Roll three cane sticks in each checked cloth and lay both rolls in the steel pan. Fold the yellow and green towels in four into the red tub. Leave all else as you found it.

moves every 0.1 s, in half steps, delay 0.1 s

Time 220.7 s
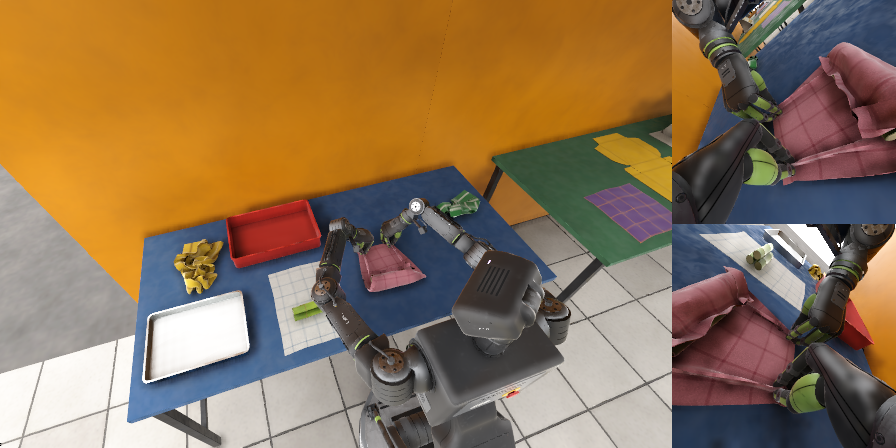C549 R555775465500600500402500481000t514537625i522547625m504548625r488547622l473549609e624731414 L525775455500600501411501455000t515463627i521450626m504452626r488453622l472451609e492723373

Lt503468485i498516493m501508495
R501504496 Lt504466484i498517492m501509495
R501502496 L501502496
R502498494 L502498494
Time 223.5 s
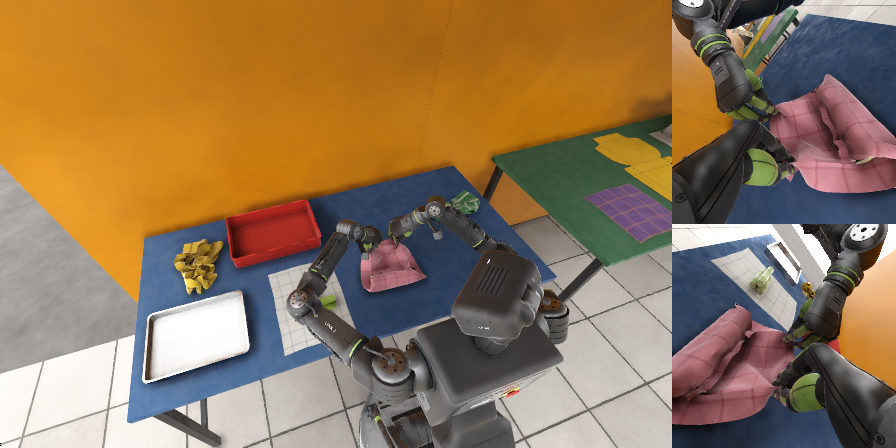C549 R559751449494598520402497481000t515538625i523548625m504548625r488547622l473549609e644734413 L530753441494598519409502459000t515461626i522450626m502454625r488453622l472451609e474718360

R511476466507500503500 L510478469507500503500
R512478464506500502500 L510480468506500500500
R512480464506500502500 L509482465506500500500
R512482464507500503500 L511484466507500503500
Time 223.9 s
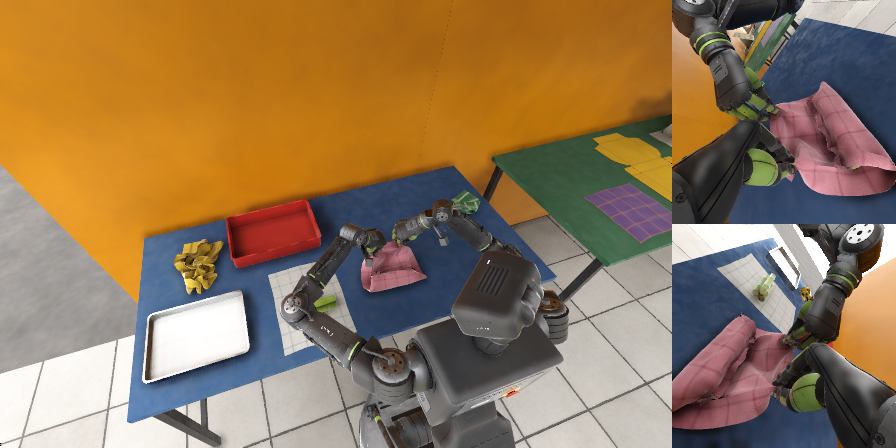C549 R561747443492597524402496481000t515539625i523548625m504548625r488547622l473549609e648735412 L532749435493597524409503459000t515461626i522450626m502454625r488453622l472451609e471717357

R512482464508500501500 L511484466507500503500
R513486462508500501500 L511486466507500503500
R513490460507500503500 L512490464507500503500
R513492460507500503500 L512494464508500501500
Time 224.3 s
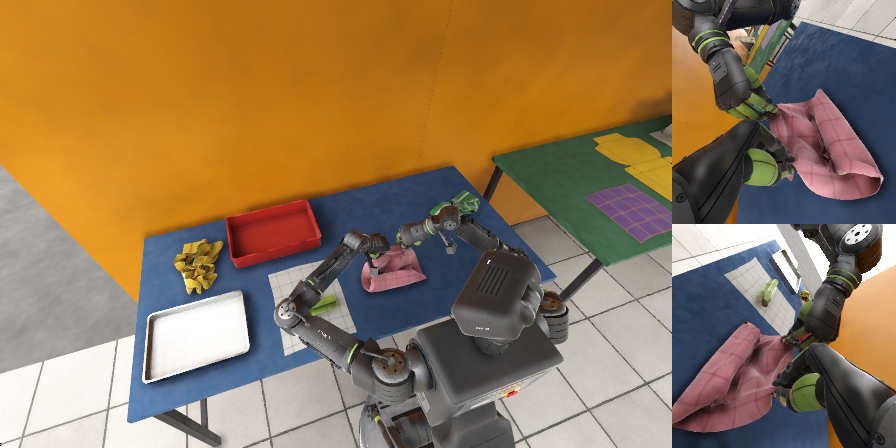C549 R564744435490595530402496481000t515539625i523548625m504548625r488547622l473549609e652736411 L534747428490595529409503459000t515461626i522450626m502454625r488453622l472451609e467716353

R513496460506500502500e524500492 L513496462506500500500
R513500460506500502500 L510500463506500502500
R513504460506500502500 L512502464506502502500
R513508462506500502500 L512506464506500502500
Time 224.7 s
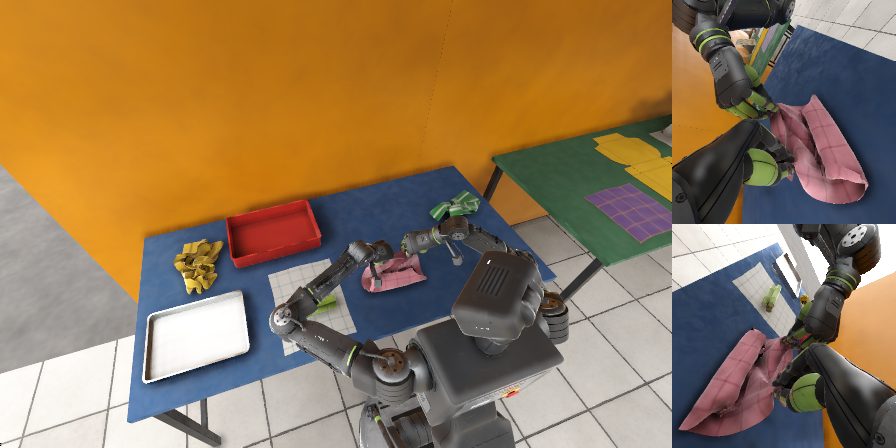C549 R566744427488593535402495481000t515539625i523548625m504548625r488547622l473549609e658736409 L536747421489593534409504459000t515461626i522450626m502454625r488453622l472451609e464717348

R513512462506500502500 L512508464506500502500
R513512462506500502500 L511510466506500502500
R512514464506500500500 L511510466506500500500
R512516464508500501500 L511514466508500501500
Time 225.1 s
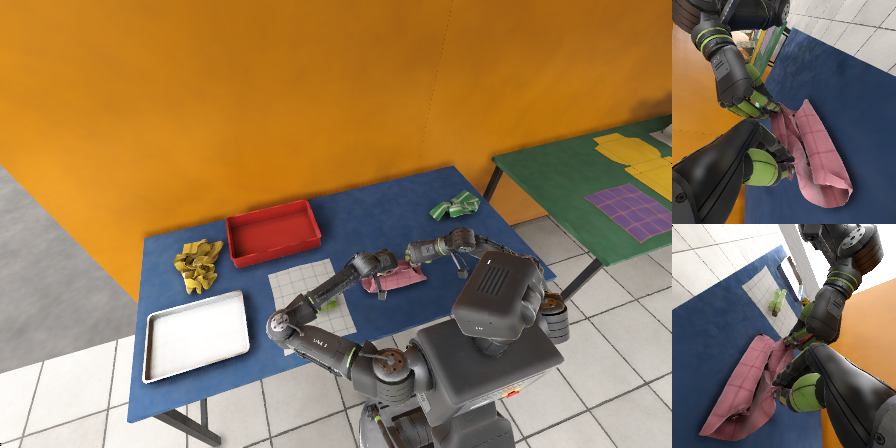C549 R569747418487591540402495480000t515539625i523548625m504548625r488547622l473549609e663740405 L539749413488591539409505460000t515461626i522450626m502454625r488453622l472451609e462719343

R511518466507500503500 L509516467507500503500e492506482
R510522468507500503500 L510518468507500503500
R510524469509500504500 L510520469507500503500
R511530472509500504500 L508524473509500504500
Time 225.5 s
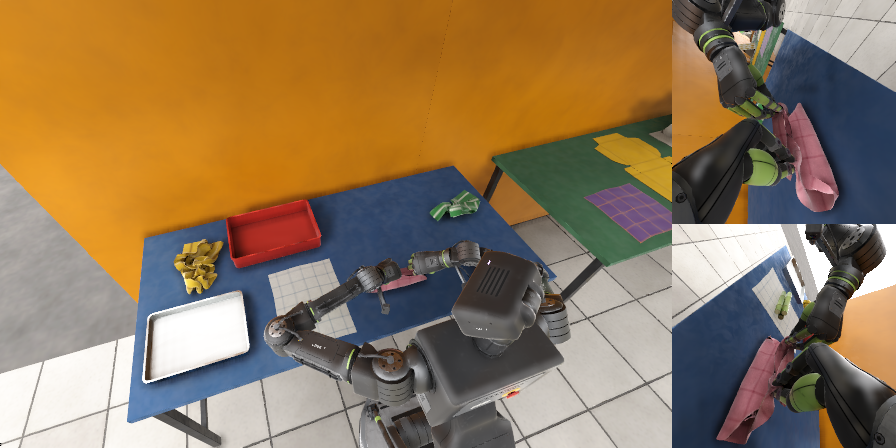C549 R571752411485588545402494480000t515539625i523548625m504548625r488547622l473549609e668744400 L541753406485588545409505460000t515461626i522450626m502454625r488453622l472451609e461722339

R509532476512500502500 L509526478512500502500
R508534480512500502500 L508528480512500502500
R507534483509500504500 L507530481509500504500
R505532487507500503500 L506526485509500504500
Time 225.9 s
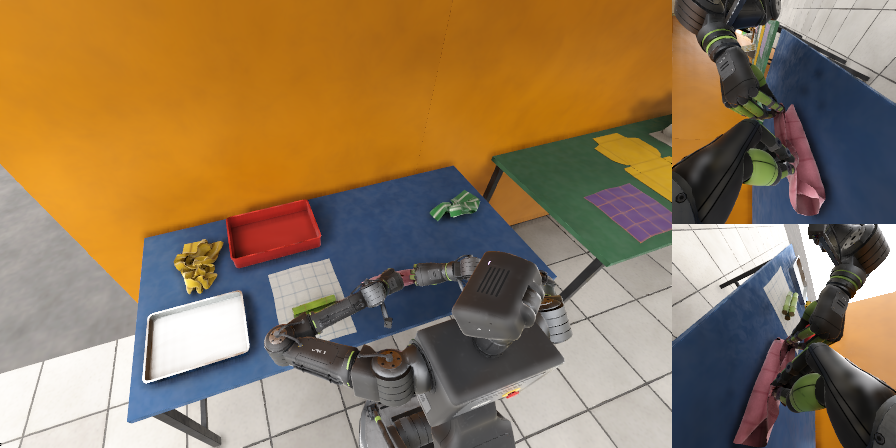C549 R573759407483584552402493479000t515539625i523548625m504548625r488547622l473549609e673748393 L542760402483584552408506460000t515461625i522449626m502454625r488453622l472451609e461727335

R504528489507500503500 L504522489508500501500
R503520493506500502500 L503518493506500502500
R502514494504500501500 L502512494504500501500
hold
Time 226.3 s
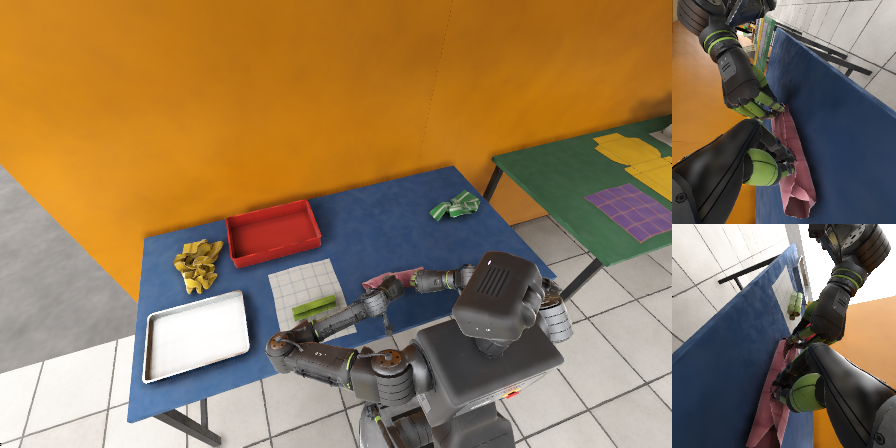C549 R573764406482581555403492479000t515539625i523548625m504548625r488547622l473549609e675750389 L542764401482581555408506461000t515461625i522449626m502454625r488453622l472451609e461731333

L501500498
R501498498
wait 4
L500498500
hold
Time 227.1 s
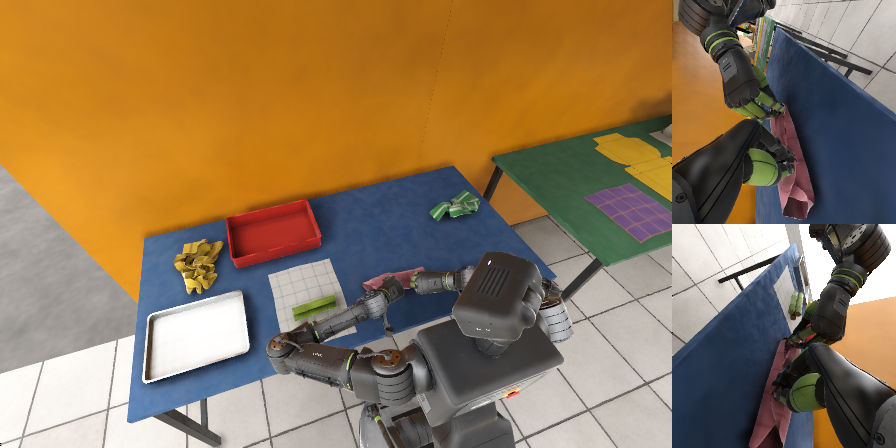C549 R573765406481581556403492479000t515539625i523548625m504548625r488547622l473549609e676751388 L542764401482581556408507461000t515461625i522449626m502454625r488453622l472451609e462731333

hold
hold
hold
hold
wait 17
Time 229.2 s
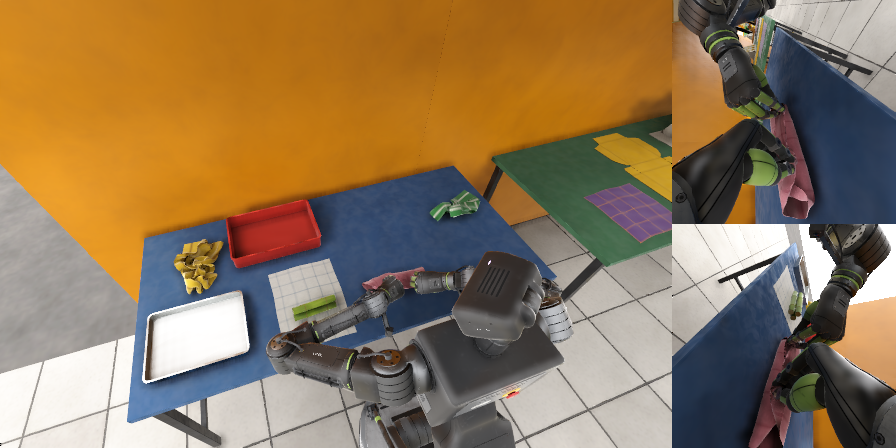C549 R573765406481581556403492479000t515539625i523548625m504548625r488547622l473549609e676751388 L542764401482581556408507461000t515461625i522449626m502454625r488453622l472451609e462731333

hold
R499502497 L501502496
R499504497498500499500 L501504496
R499508497494500498500 L502508494498500499500
R499510497493502497500 L502510494496500499500
R499512497493502497500 L502512494494500498500
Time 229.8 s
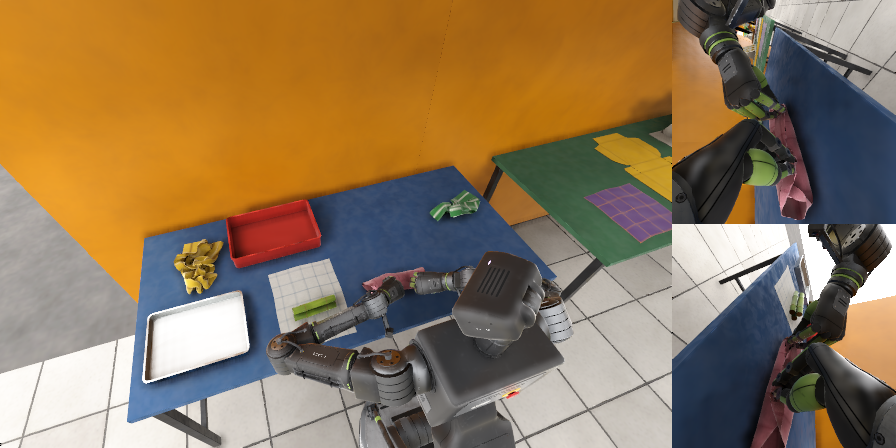C549 R573766405482582554403492479000t515539625i523548625m504548625r488547622l473549609e675751388 L543765400482581555408507461000t515461625i522449626m502454625r488453622l472451609e462732332

R499512497493500497500 L502512494
R500512500494500498500 L501512496496502499500
R500512500494500498500 L500512500496500499500
R500512500494500498500 L499512502496500499500
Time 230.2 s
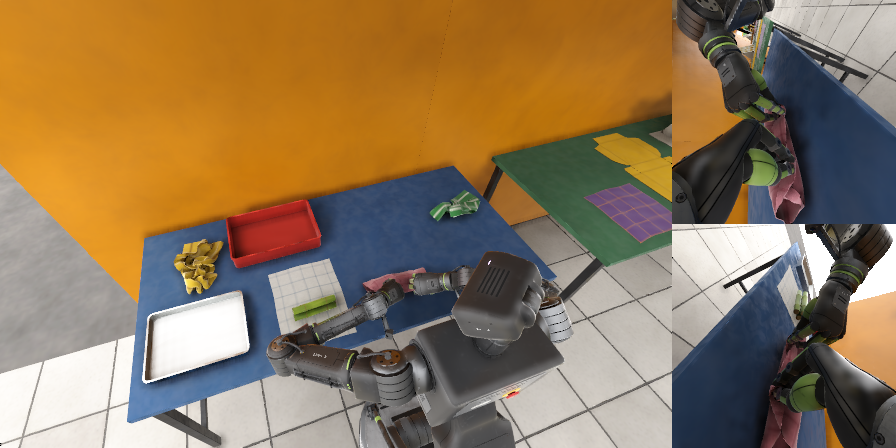C549 R573769405484586549402494480000t515539625i523548625m504548626r488547622l473549609e674751389 L543769400484584552408507461000t515461625i522449626m502454625r488453622l472451609e462733332

R499512502494500498500 L502512501494500498500
R499510502 L500512500494500500500
R499508502496500499500 L499510502496500500500
R500508500 L499508502498500499500
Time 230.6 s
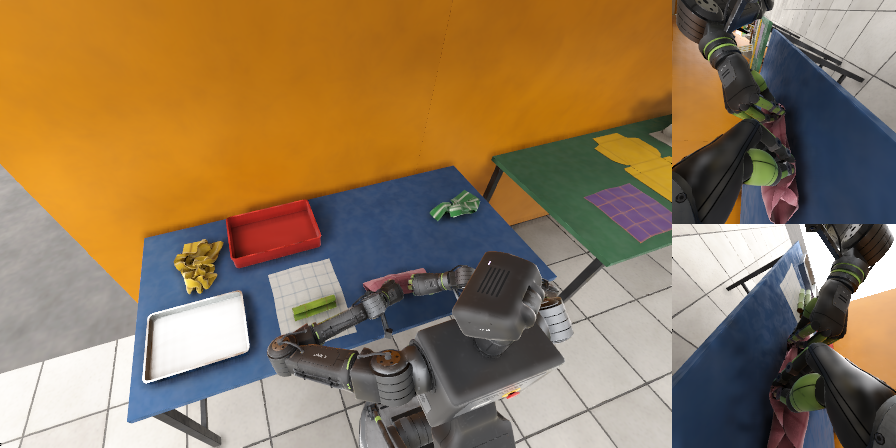C549 R573772405485587547402494480000t515539625i523548625m504548626r488547622l473549609e674752389 L543771400484586549408506461000t515461625i522449626m502454625r488454621l472451609e462733332

R501506503 L499506502498500499500
R501506503
R501506503
R502506501496500499500
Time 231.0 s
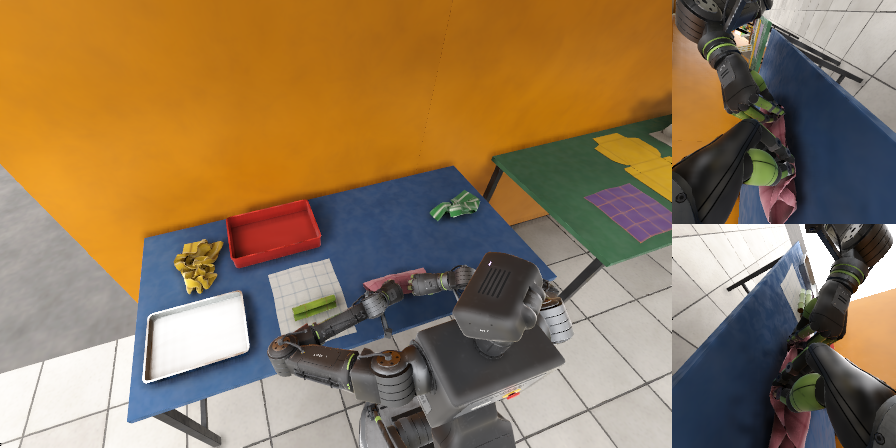C549 R572772406485587546402494480000t515539625i523548625m504548626r488547622l472548609e674752389 L543772400485586549408506461000t515461625i522449626m502454625r488454621l472451609e462733332

hold
hold
R503506503t504529486l501501500 L496506500m502507496
R507506503t502519492i497493497m500500498r499507501l500506501 L494506500t502479491i499509496m501500498r499492502l499494501
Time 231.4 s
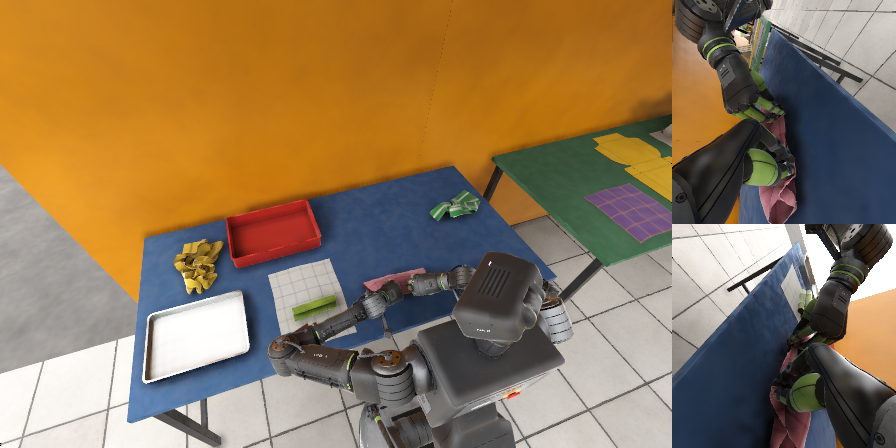C549 R573772405485588546402494480000t515539625i523548625m504548626r488547622l472548609e674752389 L543772400484586549408506461000t515461625i522449626m502454625r488454621l472451609e462733332

R509506504t501499498i499509500m500515501r499516501l499518502 L492506499t501501497i500491500m501486500r497482502l499485501
R509506504t500484500i499522501m500519501r499526502l501525500 L491506496t500517499i499480500m500477501r498474502l500479500
R507506503t501479500i499523500m501522500r500517500 L493504497t500521500i499481500m501480501r500477501l503477499
R506504500i499519499r501508498l505516498 L494500500t500520501i499483499m501485500r502487498l503484498
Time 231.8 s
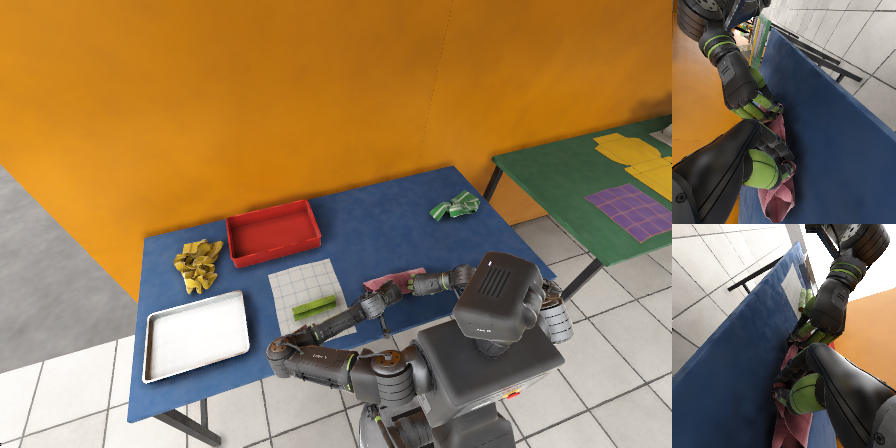C549 R574773406486588546402494480004t515538623i522556625m504559626r487561623l469561610e676751388 L541773399484586549408506461004t515461623i522442626m503443625r486440623l470439610e461733331

R506502500t500492500i499507499m500507499r501504498l506512498 L493498497t500508500i500493500r502495498l502493499
R509502499i500501500 L493498495i500498500r501499499l500499500
R508502501 L493498495t500499500
R506498500t500501500l499498501 L493500497
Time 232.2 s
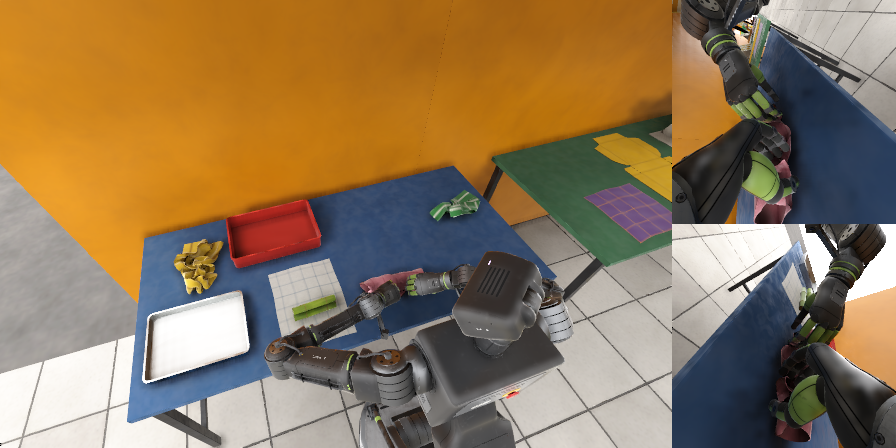C549 R576773406486588545402494480038t515520624i521573625m504572625r488572621l474579608e678750388 L540773399484586548408506461038t515480624i521427626m504428625r488426621l473424609e461732329

R504498500l500497501
Rl498495501
hold
hold
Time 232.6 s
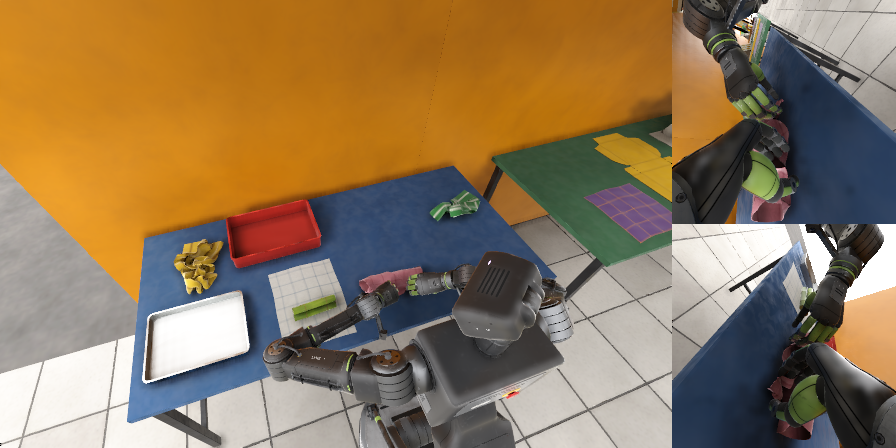C549 R576774407486588545402494480036t515521624i521572625m504572625r488573621l474577609e679749387 L539773399485586548408506461037t515479624i521427626m504428625r488427621l472425609e460731328

R505496493498500499500 L501496492
R508494486494502498500 L500494483
R513490484490502498500 L499490476498498499500
R514486486488504498500 L498486473497496497500
